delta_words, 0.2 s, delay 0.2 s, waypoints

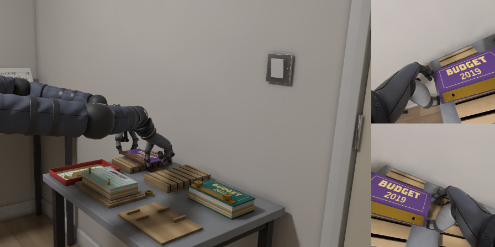R -87 440 1348, -10 98 17, 86 0 51, 50, tips 13 15 124, 24 79 126, 6 79 125, -10 40 66, -21 39 60. L -218 441 1506, 15 98 -14, -67 0 -75, 50, tips 13 -15 124, 24 -79 125, 6 -79 125, -10 -40 66, -21 -39 60. Base. Camera 482, 1 21 98, 100 -4 0

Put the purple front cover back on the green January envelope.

R left 10 up 60 near 10 tipaway 1 tipleft 1 open 2t511498500i502499499m500500500r500500500l501500500 L up 60 near 20 cw 1 tipright 1 open 1t509502500i502500500m500500500r500500500l500501500 B500500499
